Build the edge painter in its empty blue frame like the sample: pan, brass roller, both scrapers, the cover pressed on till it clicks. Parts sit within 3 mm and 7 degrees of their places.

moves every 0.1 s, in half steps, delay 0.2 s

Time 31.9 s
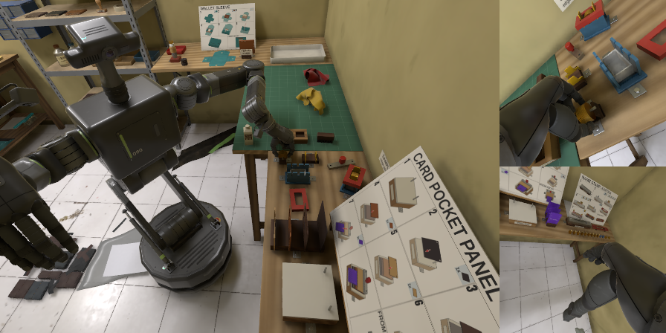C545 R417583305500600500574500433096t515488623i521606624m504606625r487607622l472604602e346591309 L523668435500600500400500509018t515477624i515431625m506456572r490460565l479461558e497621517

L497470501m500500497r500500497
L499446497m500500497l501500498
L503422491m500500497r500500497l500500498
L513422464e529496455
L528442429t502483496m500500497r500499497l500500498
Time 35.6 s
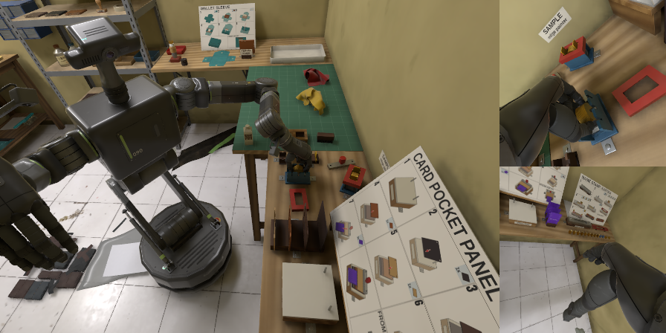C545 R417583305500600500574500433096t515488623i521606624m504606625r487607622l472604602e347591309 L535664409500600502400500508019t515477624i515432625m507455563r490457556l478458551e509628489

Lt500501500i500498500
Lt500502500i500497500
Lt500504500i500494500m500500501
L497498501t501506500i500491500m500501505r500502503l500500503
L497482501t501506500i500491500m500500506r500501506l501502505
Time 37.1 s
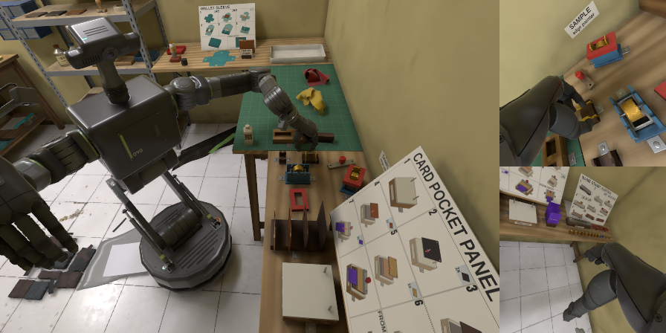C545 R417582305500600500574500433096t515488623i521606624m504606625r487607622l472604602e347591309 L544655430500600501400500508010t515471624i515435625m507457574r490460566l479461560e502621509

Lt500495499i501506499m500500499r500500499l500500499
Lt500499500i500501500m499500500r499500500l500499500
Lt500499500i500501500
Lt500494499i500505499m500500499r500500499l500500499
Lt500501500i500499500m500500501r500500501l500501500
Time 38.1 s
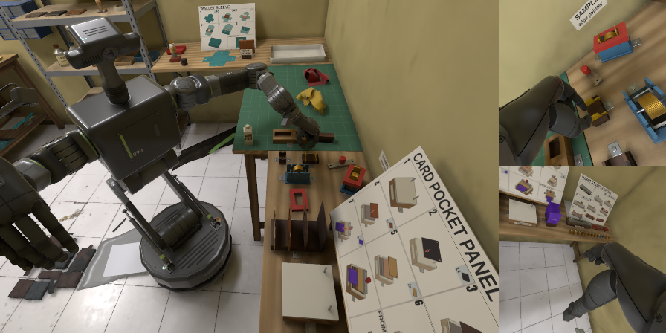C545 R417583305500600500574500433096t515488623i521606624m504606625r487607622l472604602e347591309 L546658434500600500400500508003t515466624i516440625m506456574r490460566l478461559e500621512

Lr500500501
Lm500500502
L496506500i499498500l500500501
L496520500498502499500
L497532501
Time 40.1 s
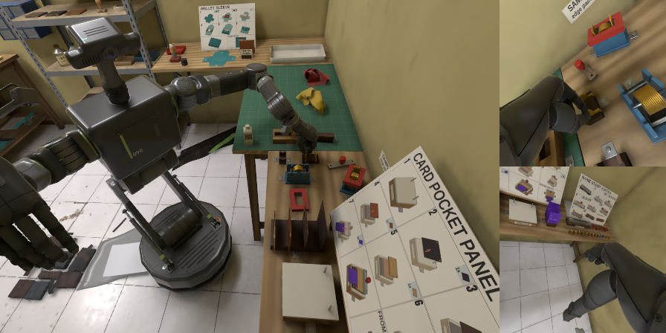C545 R417583305500600500574500433096t515488623i521606624m504606625r487607622l472604602e347591309 L546664433500600500400500509000t515459624i516446625m506456570r490460561l479460555e500622513

L489434490500498500500
L473432469501496498500m500500497r500499497l500499498
L457444444500492496500
L445464424500490494500m500500497l500499498
L441488418500488494500
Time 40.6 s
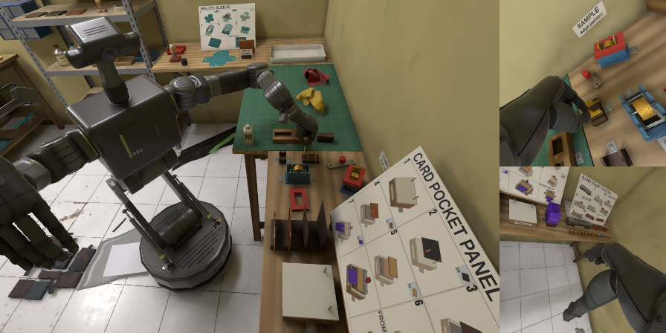C545 R417583305500600500574500433096t515488623i521606624m504606625r487607622l472604602e347591309 L543650430501600500400501507000t515459624i516446625m506456566r490459558l479460553e502620509

L442500421500488494500m500499498r500499499l500499499
L453508438500490494500
L467514458500494496500
L480514478r499498499
hold
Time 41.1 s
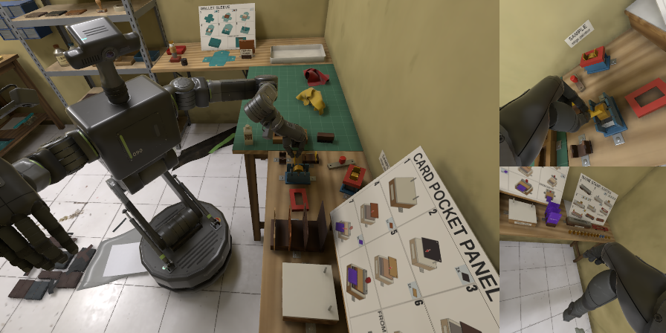C545 R417583305500600500574500433096t515488623i521606624m504606625r487607622l472604602e347591309 L530649411507600500400507497000t515459624i517446625m506455563r490458556l478458551e510624486

hold
hold
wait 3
L499500502
hold
hold
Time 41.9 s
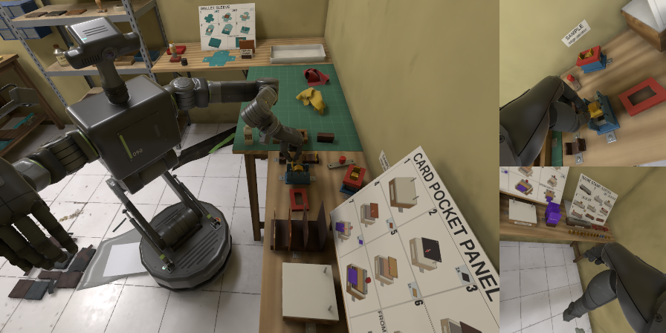C545 R417583305500600500574500433096t515488623i521606624m504606625r487607622l472604602e346591309 L529651410507600500400507497000t515459624i517446625m506455563r490457556l478458551e510625485

L499498502
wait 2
L499500502
L499504502503504499500
L500508500503508499500
L500510500
L499512502
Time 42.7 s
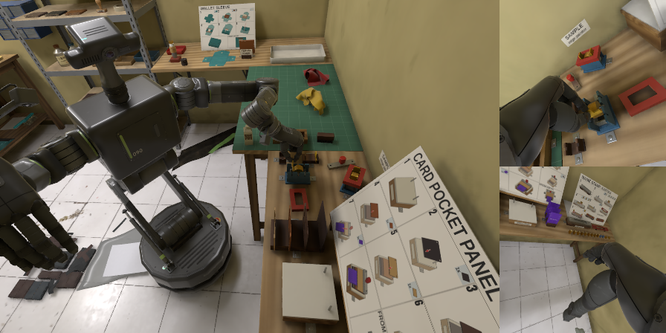C545 R417583305500600500574500433096t515488623i521606624m504606625r487607622l472604602e346591309 L529652410507600501400507499000t515459624i517446625m506455563r490457556l478458551e510625486

L499512502
L499510502e499498502
L497510501e499496502
L497510501
L499510502500500500500
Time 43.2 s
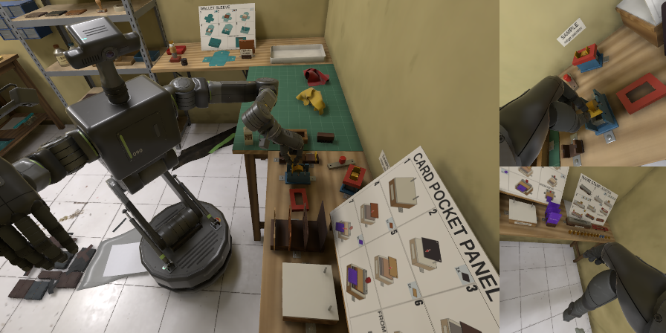C545 R417583305500600500574500433096t515488623i521606624m504606625r487607622l472604602e346591309 L529655410507600501400507501000t515459624i517446625m506455563r490457556l478458551e510625487

L499508502
L499504502t503491497
hold
hold
L497500501t502492497i502510496
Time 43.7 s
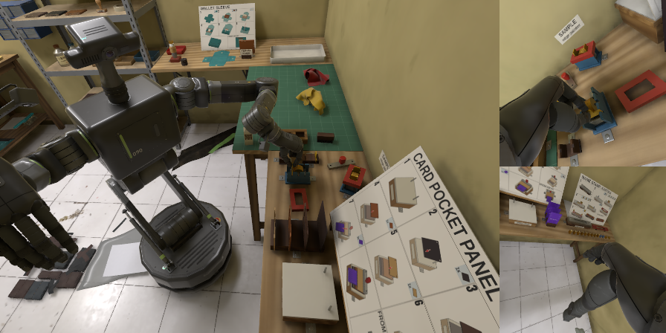C545 R417583305500600500574500433096t515488623i521606624m504606625r487607622l472604602e346591309 L529657410507600501400507501000t515459624i517446625m506455563r490457556l478458551e510626487

L497502501t501496499i501504499
Lt500501500i499500500
Lt500501500i499499500
Lt500502500i500499500
Lt500502500i500498500
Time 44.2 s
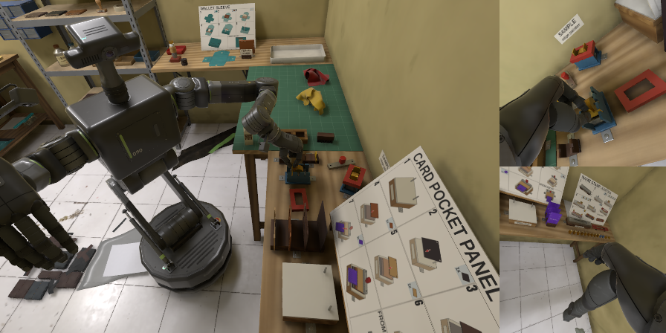C545 R417583305500600500574500433096t515488623i521606624m504606625r487607622l472604602e346591309 L529658410507600501400507501000t515460624i516445626m506455563r490457556l478458551e510626487

Lt500504500i500496500
L499496502t500505500i499495500m500502503r500502504l500502504
L501478503m500503505r500501503l500501503
L507460509m500500506r500502507l501502506
L533462531499502502500m500500504r500501504l501500503
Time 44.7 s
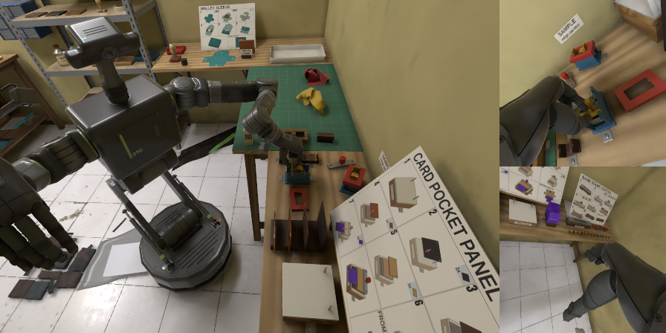C545 R417583305500600500574500433096t515488623i521606624m504606625r487607622l472604602e346591309 L529657410507600501400507501002t515465624i516441626m506456565r490458558l478460553e510626487

L563476555500506506500t500501500r500500504l500500503
L584492574500508506500m500500502r500500502l500500502
L589498578498508506500t500501500m500500502r500500502l501501503
L584508574498506506500m500500502r500500502l501501502
L576516566498506506500m500500502r500500502
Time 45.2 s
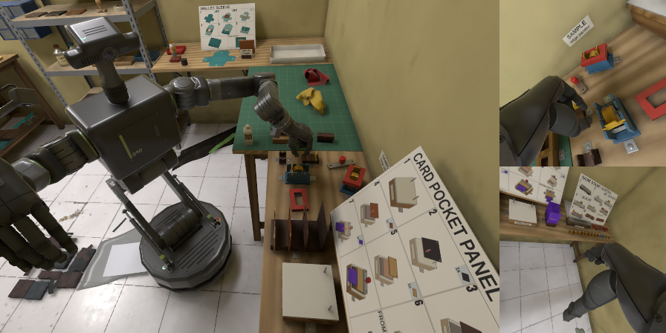C545 R417583305500600500574500433096t515488623i521606624m504606625r487607622l472604602e346591309 L542652421504600501400503505004t515467624i516439626m506457570r490459564l478460558e506622500

L553526547m500500502r500501501
L528530527500502500500m500500502
L509520510m500499502
L500508504500500500500
hold
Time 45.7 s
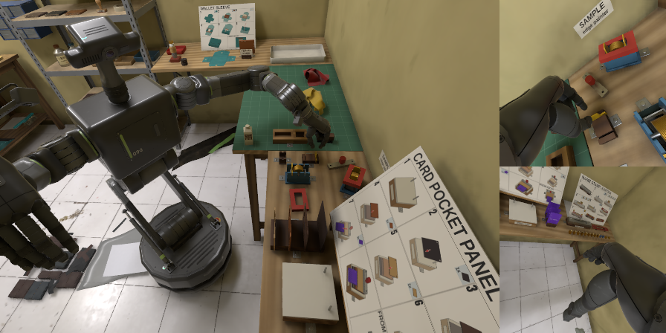C545 R417583305500600500574500433096t515488623i521606624m504606625r487607622l472604602e346591309 L556658433500600500400500508004t515467624i516439626m507457573r490460566l479461560e502622508

L497496501
hold
hold
hold
L498496499
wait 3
L496514499
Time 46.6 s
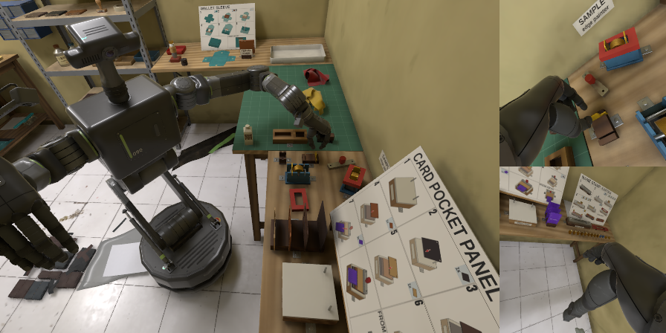C545 R417583305500600500574500433096t515488623i521606624m504606625r487607622l472604602e346591309 L556658433500600500400500508005t515467624i516439626m507456574r490460566l479461560e502622508

L496530499
L496536500e499498504
L499528502t500498501i501504500e499498504
L499516502t500496501i501506500
L497508501t500495500i501506500
L497502501t500494500i501507500
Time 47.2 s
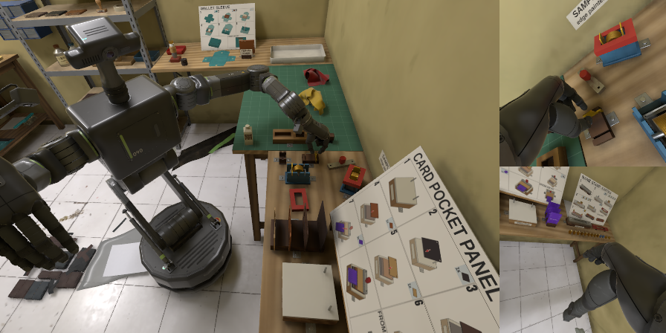C545 R417583305500600500574500433096t515488623i521606624m504606625r487607622l472604602e347591309 L556664433500600500400500508003t515467625i516441626m507456574r490460566l479461560e502622509

Lt500494499i500505499
Lt500495500
L498498499t500496498i500504498
Lt501492497i502509497m500500498r500500498l500499498
Lt501489495i502513495m500500497r500500497l501500497
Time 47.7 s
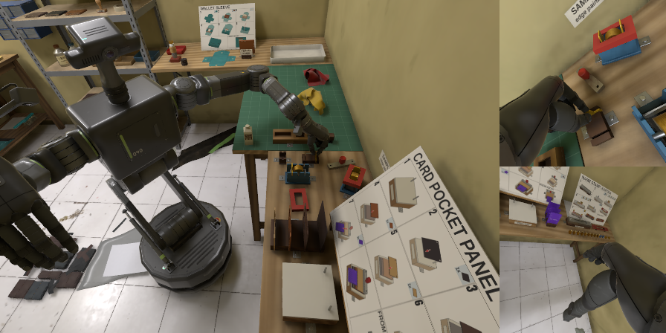C545 R417583305500600500574500433096t515488623i521606624m504606625r487607622l472604602e347591309 L556665433500600500400500508000t515461625i516446626m507456574r490460566l479461560e502623509

Lm500500497r500500497l501500497
L497494501m500500497r500500497l501499497
L497480501m500500497r500500497l501500497
L498462499m500500497r500500497l500500498
L495438496m500500497r500499497l500500498
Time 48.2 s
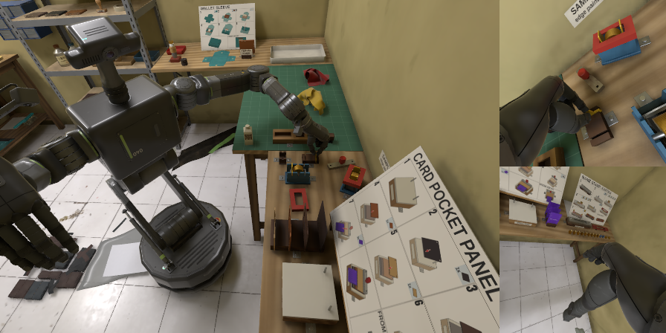C545 R417583305500600500574500433096t515488623i521606624m504606625r487607622l472604602e347591309 L556665433500600500400500508000t515461624i516448625m507456570r490460562l479460556e502622509

L488426485501498498500
L467434456500494496500m500500497r500499497l500499498
L447458425500490494500
L437480406501488492500m500500497r500499498l500499498
L440492409501488492500e529510410
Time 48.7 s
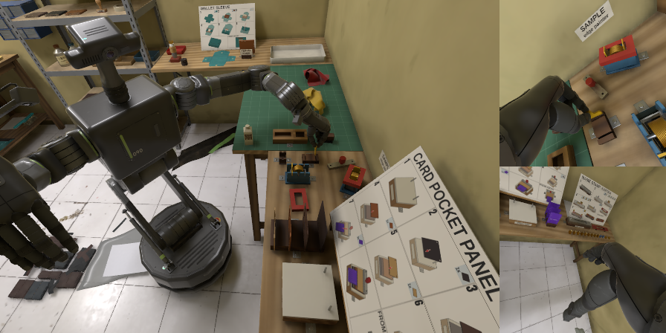C545 R417582305500600500574500433096t515488623i521606624m504606625r487607622l472604602e347591309 L552651427502600500400502506000t515460624i516448625m507456566r490459558l478460553e506622501

L450502428500490494500e520506424
L466504453500492496500m500499498r499498499l500499500
L480502478
L492502493
hold
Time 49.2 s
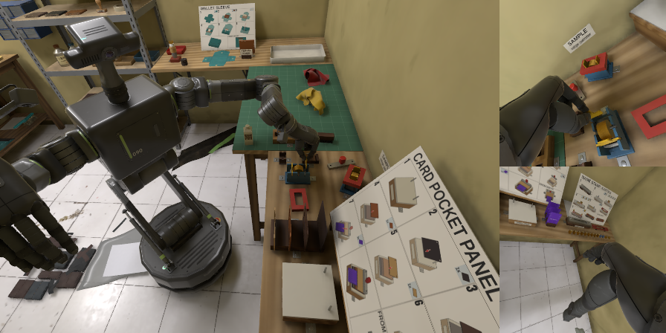C545 R417583305500600500574500433096t515488623i521606624m504606625r487607622l472604602e346591309 L540651409507600500400507497000t515460624i516448625m507455563r490457556l478459551e510624485

hold
hold
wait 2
L499498504
hold
hold
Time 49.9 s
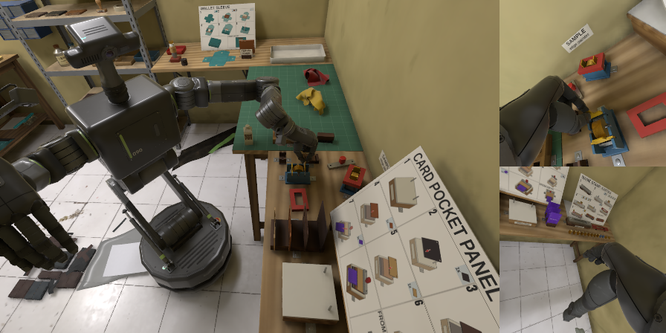C545 R417583305500600500574500433096t515488623i521606624m504606625r487607622l472604602e346591309 L540651409507600500400507497000t515460624i516448625m507455562r489457556l478458551e510624485

hold
L500500500499500497500
L500504500500502496500
L500508500500502494500
L500510500
L499512502
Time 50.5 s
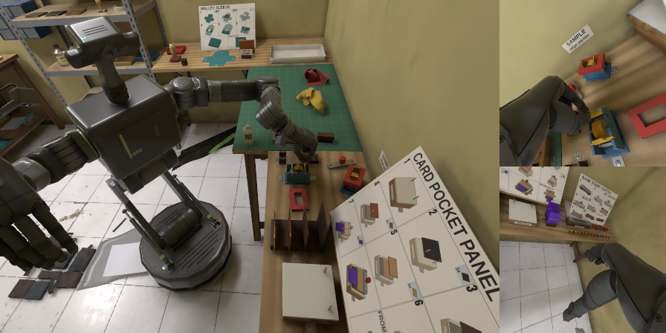C545 R417583305500600500574500433096t515488623i521606624m504606625r487607622l472604602e346591309 L540652409509600500400509498000t515460624i516448625m507455562r489457556l478458551e510624486

L499512502
L499510502
L499510502
L499510502
L497510501
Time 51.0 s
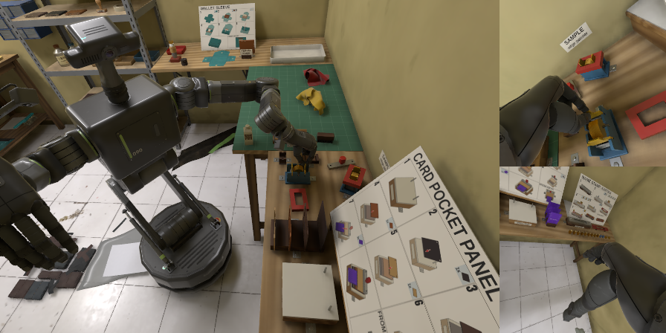C545 R417583305500600500574500433096t515488623i521606624m504606625r487607622l472604602e346591309 L541655409510599500401510498000t515460624i516448625m507455562r489457556l478458551e510626486

L497508501
hold
hold
hold
L499500502t502492498i502509497
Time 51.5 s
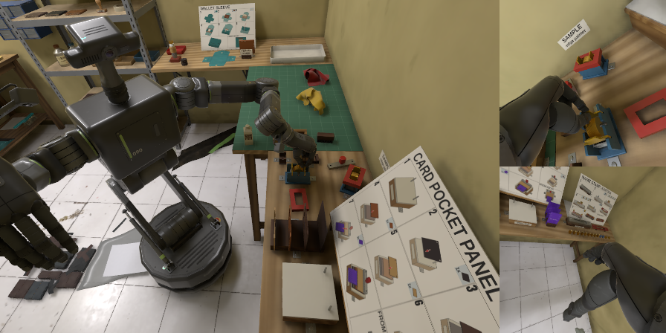C545 R417583305500600500574500433096t515488623i521606624m504606625r487607622l472604602e346591309 L540657409510599500401510498000t515460624i516448625m507455562r489457556l478458551e510626487

Lt501497499i501503499
L499500502t500501500i500499500
Li499499500
Lt500502500i499498500
Lt500502500i500498500
Lt500505500i499493500m500500502r500501501l500501501
L499496502r500500503l500500503
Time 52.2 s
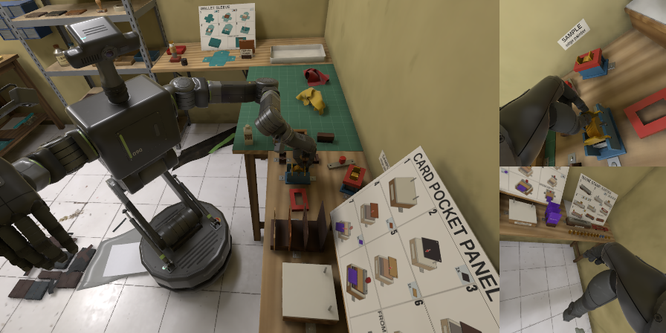C545 R417583305500600500574500433096t515488623i521606624m504606625r487607622l472604602e346591309 L541658409510599500401510498000t515463624i516445626m507455562r489457556l478458551e510626487

L499480502t500503500m500501507r500501504l500501504
L498464499500504500500m500501508r501503505l501502506
L495464490500516500500r500502506
L494476483501530503500t501503501i500498500m499499503r500500504l501500502
L492490480501540503500t500508501i499492500m499500502r500499503l501500502
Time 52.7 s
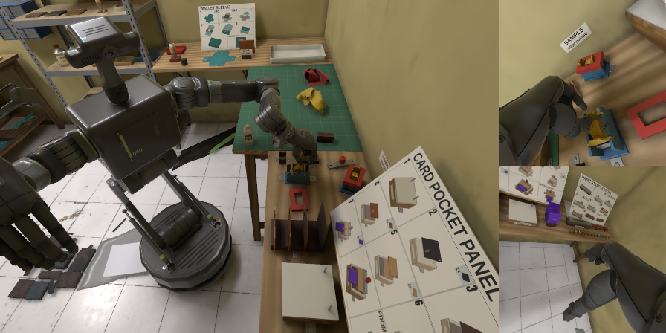C545 R417583305500600500574500433096t515488623i521606624m504606625r487607622l472604602e346591309 L540653408510599500401510502004t515467624i515439626m507456571r490460562l478461557e510625486

L492494480501542503500t500513500i499487500r500500502
L491496479502542501500t500517500i500483500
L491494478502542501500t500518500i500482500m500501501
L491496478501542503500t500518500i500483500e498492516
L493498478501542503500t500518500i500483500m500500501
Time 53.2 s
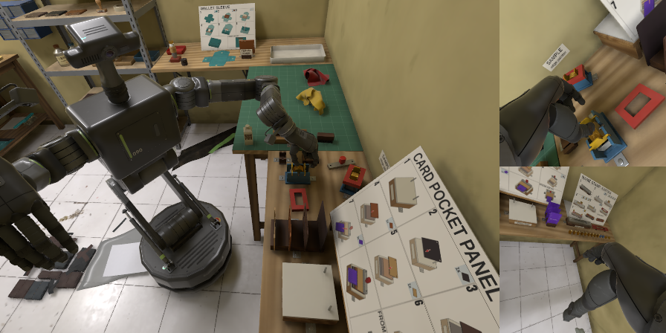C545 R417583305500600500574500433096t515488623i521606624m504606625r487607622l472604602e346591309 L539652403508600499406508532027t515482625i515423626m506456573r490459566l479461559e509624489

L492498480501542503500t500518499i500483499
L491496479501542503500t500514498i500487498
L491496479501540503500t500508499
L491498478499540502500
L493500478499540502500
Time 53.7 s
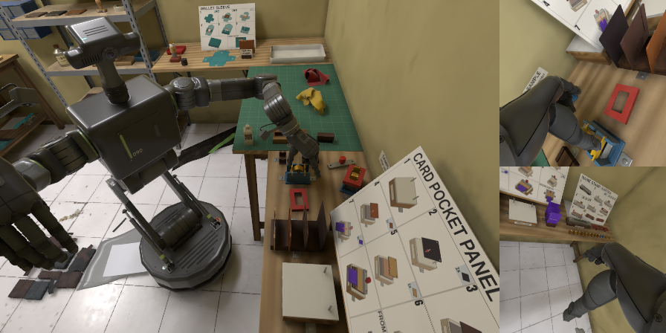C545 R417583305500600500574500433096t515488623i521606624m504606625r487607622l472604602e346591309 L537651397505600498425505566067t515509624i515399625m506456574r490459566l479461559e509623491

L493500478502542501500
L493500478502542501500
L491502478501542503500
L491506479501542503500
L491508479501540503500
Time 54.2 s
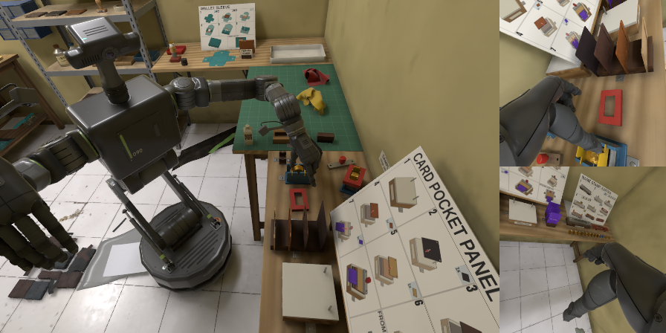C545 R417583305500600500574500433096t515488623i521606624m504606625r487607622l472604602e346591309 L535652392503600498450503587067t515510624i515401626m506456574r490459566l479461559e509624489

L491514478502542501500
L491520478502542501500
L491530478501540503500
L492540480501538503500e502514473
L495548485502528501500e499518480
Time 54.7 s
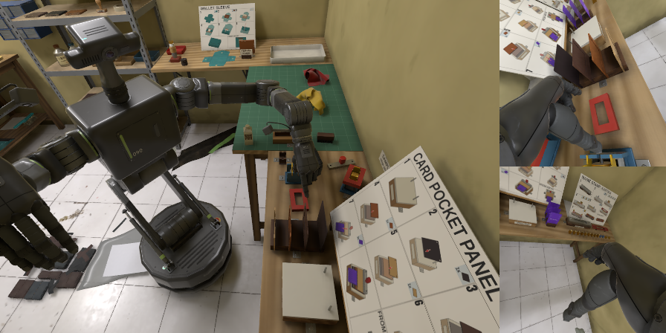C545 R417583305500600500574500433096t515488623i521606624m504606625r487607622l472604602e346591309 L533657386501600499487501599067t515510624i515401626m506456574r490459566l479461559e510627483

L496546494500516500500e499514491
L496530499e499512497
L499510502500502500500
hold
hold
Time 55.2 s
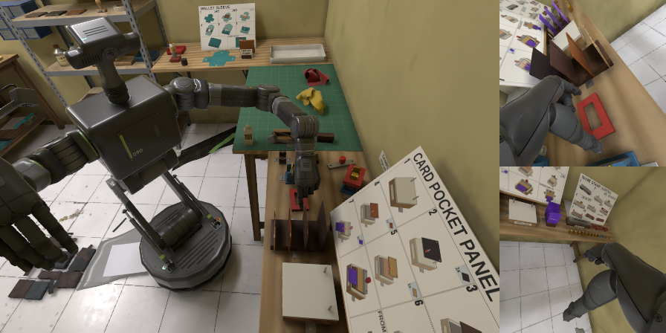C545 R417583305500600500574500433096t515488623i521606624m504606625r487607622l472604602e346591309 L533666384500600500501500600067t515510624i515401626m506456574r490459566l479461559e510630480

L497498501
L497508501
L497524501
L497534501
L498532499
L499524502t500493501i500502500
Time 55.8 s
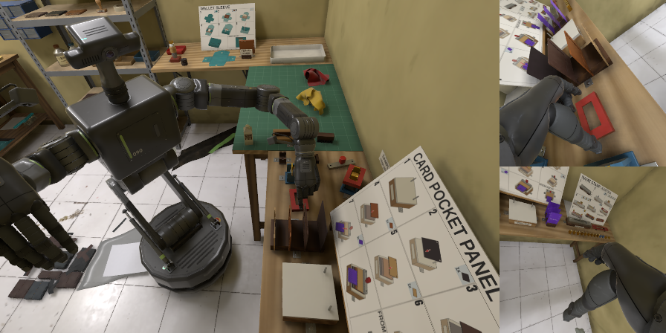C545 R417583305500600500574500433096t515488623i521606624m504606625r487607622l472604602e346591309 L533669383500600500501500600067t515510624i515401626m506456574r490459566l479461559e510631480

L499514502i500502500
Lt500494500
Lt500497501i500498500
Lt500492502i500503501m500500498r500500498l500500499
Lt500487503i500509502m500500497r500500497l500500497
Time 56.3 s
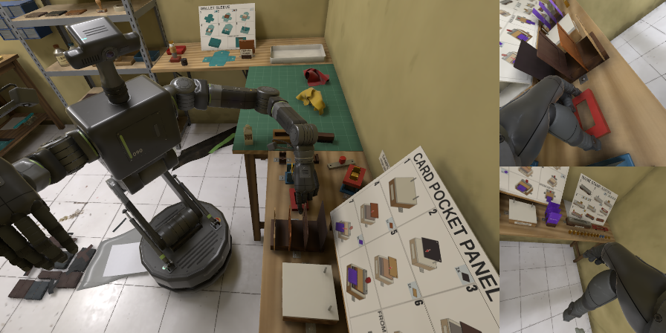C545 R417583305500600500574500433096t515488623i521606624m504606625r487607622l472604602e346591309 L532673383500600500501500600061t515506624i515403626m506456574r490459566l479461559e510633480

Li500511502
Li500512502m500500497r500500497l501499497
Lm500500497r500500497
Li501510502m501500497l501499498
L499490502t501488502m501500497r500500497l500500498
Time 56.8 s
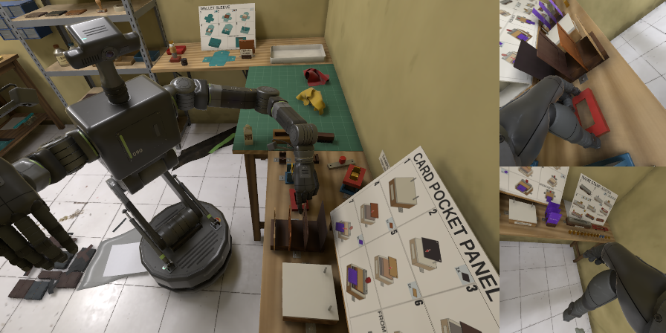C545 R417583305500600500574500433096t515488623i521606624m504606625r487607622l472604602e346591309 L532673383500600500501500600059t515504625i515404626m506456570r490459562l479460556e510633480

L499468502
L499442502500498500500m500500497r500499497l500500498
L499420504498494499500
L498422510500486500500m500500497r500499498l500499498
L500440517500474500500
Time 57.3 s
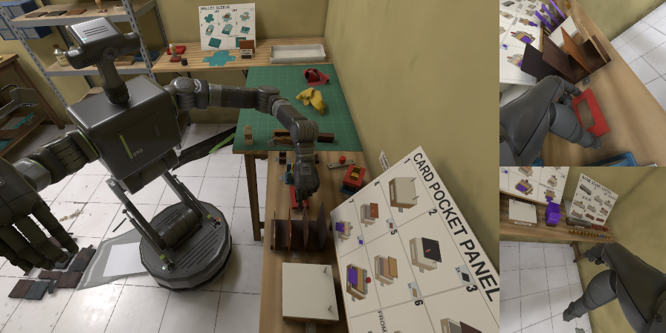C545 R417583305500600500574500433096t515488623i521606624m504606625r487607622l472604602e346591309 L533666384500600500500500600059t515504625i515404627m507456566r490459558l479460553e510630480

L501462522500464500500
L502476524500460500500m500499499r499499499l500499499
L501482526500460500500e497484526
L501486526500462500500e497484526
L500490523500462500500
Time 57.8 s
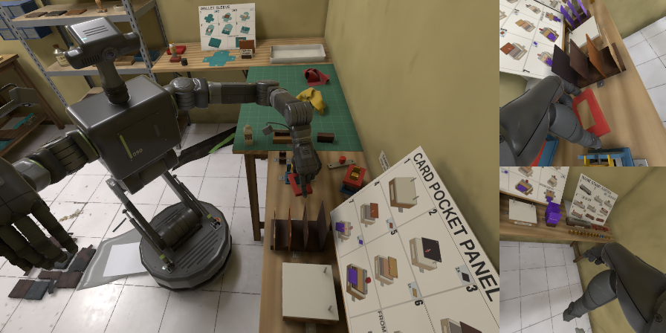C545 R417583305500600500574500433096t515488623i521606624m504606625r487607622l472604602e346591309 L533655388500600500474500597060t515504625i515404627m507455563r490458556l478458551e510625486

L500494523500462500500
L500494523500460500500
L501494526500460500500
L501496526500462500500
L502498524500462500500
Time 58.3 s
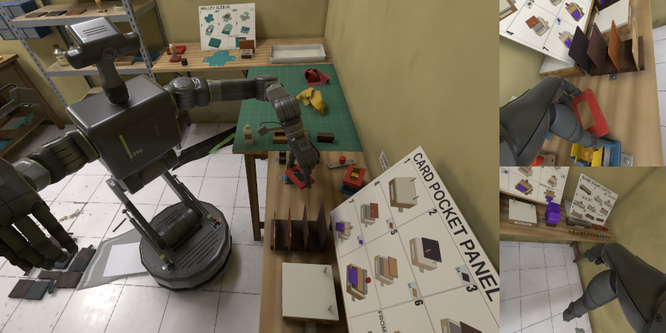C545 R417583305500600500574500433096t515488623i521606624m504606625r487607622l472604602e346591309 L533653394500600500444500583060t515504625i515404627m507455563r489458556l478458551e509623491

L500498523500462500500
L500498523502462501500
L501498526502462501500
L500498523500460500500
L500498523501460498500
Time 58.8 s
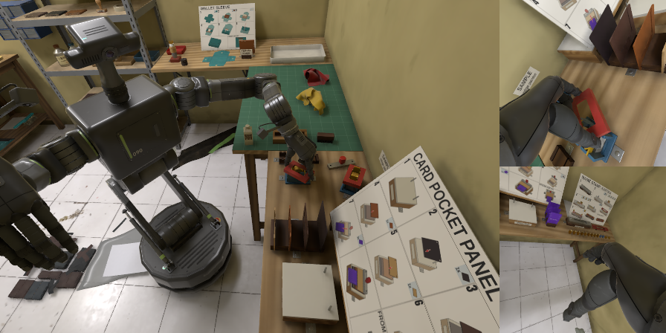C545 R417583305500600500574500433096t515488623i521606624m504606625r487607622l472604602e346591309 L534653400500600500420500560060t515504625i516404627m507455563r489458556l478458551e509623492

L500498523501462498500
L502498524500462500500e502494494
L501500526500462500500
L501500526502462501500
L500502523502464501500
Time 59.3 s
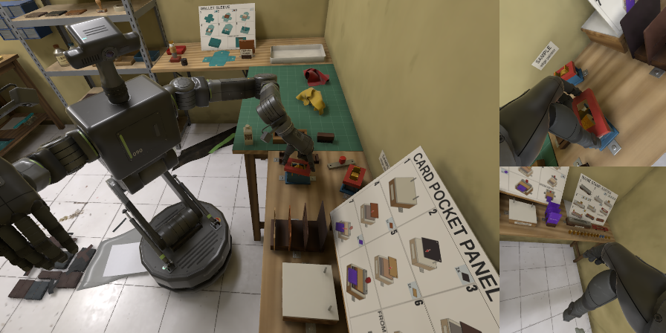C545 R417583305500600500574500433096t515488623i521606624m504606625r487607622l472604602e346591309 L534653405500600499405500530060t515504625i516404627m507455563r489458556l478458551e509623491

L500502517500472500500
L499502508500484500500
hold
hold
L499496502
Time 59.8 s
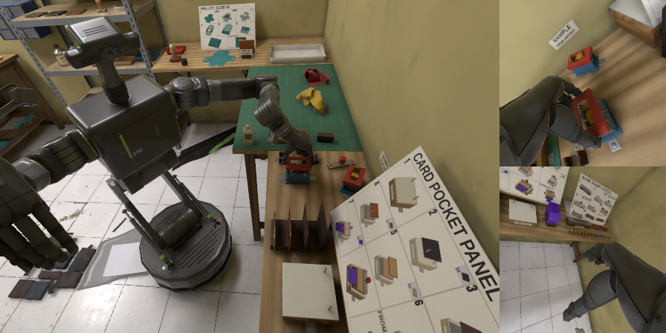C545 R417583305500600500574500433096t515488623i521606624m504606625r487607622l472604602e346591309 L535654409500600500400500508060t515504625i516404627m507455563r489458556l478458551e510623489

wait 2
L499500502
L501504503501500498500
L501508503
L502510501
L500510500
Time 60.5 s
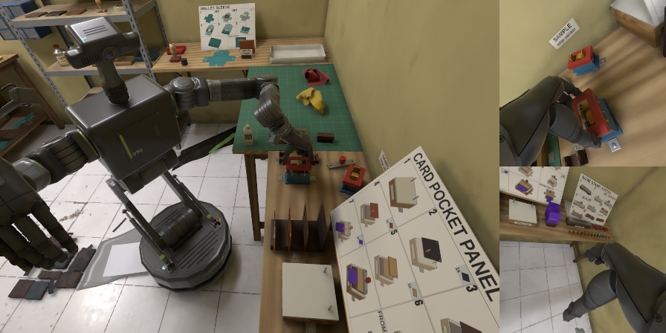C545 R417583305500600500574500433096t515488623i521606624m504606625r487607622l472604602e346591309 L535655410501600500400501508060t515504625i516404627m507455563r489458556l478458551e509624489

L499510502
L497510501
L497512501
L497512501
L499510502
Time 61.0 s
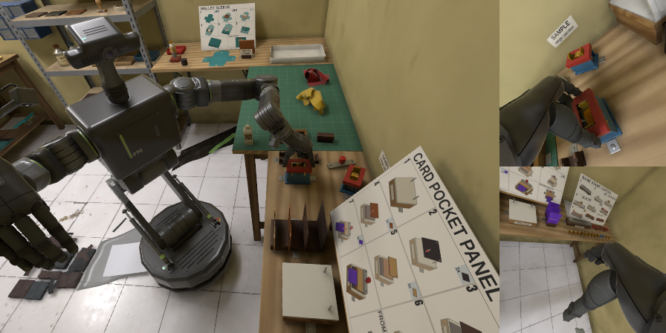C545 R417583305500600500574500433096t515488623i521606624m504606625r487607622l472604602e346591309 L535658410501600500400501508060t515504625i516404627m507455563r489458556l478458551e509624490

L499508502
L499510502
Lt501489502i499511502r500499500
L497502501
hold
